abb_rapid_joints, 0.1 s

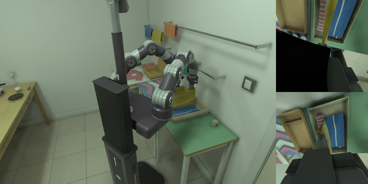R joints -8 49 11 69 6 40 36, 607 -101 228, 18 9 -98, -52 -84 -17, 3. L joints -32 35 18 86 -14 42 11, 456 -14 231, 8 14 -99, -52 -84 -16, 8. Torso joints 791. Base. Camera -569 -632 927, 61 61 -50, 68 -73 -6
T_ROB_R: MoveAbsJ [-7.7,48.8,10.8,68.9,5.6,40.3,36.2], vmax, fine, tool0;
T_ROB_R: g_MoveTo 2.6;
T_ROB_L: MoveAbsJ [-31.9,34.6,18.2,86.0,-14.0,42.1,10.8], vmax, fine, tool0;
T_ROB_L: g_MoveTo 7.9;
Set_torso [791.5];
Set_base [0.0,0.0,0.0];

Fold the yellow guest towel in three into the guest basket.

T_ROB_R: MoveAbsJ [-6.9,48.3,11.6,70.1,5.0,39.3,35.7], vmax, fine, tool0;
T_ROB_R: g_MoveTo 3.2;
T_ROB_L: MoveAbsJ [-33.0,35.2,18.5,85.9,-13.0,41.4,11.2], vmax, fine, tool0;
T_ROB_L: g_MoveTo 6.2;
Set_base [0.2,0.1,0.0];
